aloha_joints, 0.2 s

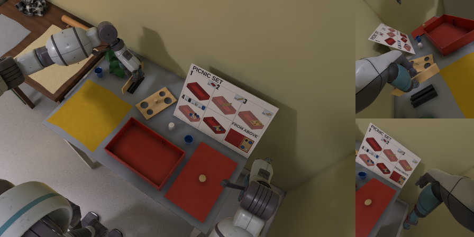R joints 2 54 30 113 59 -82 3, 521 -597 293, 0 0 -100, 100 0 0, 119, tips 21 -14 152, 30 130 154, 6 130 155. L joints 61 30 -52 75 85 -74 -60, 731 106 120, 0 1 -100, -2 100 1, 2, tips 22 -47 153, 30 -70 155, 6 -69 155. Torso joints 554. Base. Camera 162 -506 1287, 38 23 -90, 54 -84 1
[1.057, 0.532, -0.907, 1.314, 1.484, -1.297, -1.049, 0.02, 0.022, -0.047, 0.153, 0.030, -0.070, 0.155, 0.006, -0.069, 0.155, 0.032, 0.945, 0.521, 1.974, 1.029, -1.426, 0.049, 1.00, 0.021, -0.014, 0.152, 0.030, 0.130, 0.154, 0.006, 0.130, 0.155, 0.554, 0.000, 0.000, 0.000]

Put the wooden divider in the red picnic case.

[1.021, 0.538, -0.931, 1.449, 1.445, -1.268, -0.932, 0.00, 0.022, -0.054, 0.151, 0.030, -0.066, 0.153, 0.006, -0.067, 0.154, 0.032, 0.945, 0.522, 1.975, 1.029, -1.427, 0.050, 1.00, 0.021, -0.014, 0.152, 0.030, 0.130, 0.154, 0.006, 0.130, 0.155, 0.554, 0.000, 0.000, 0.000]
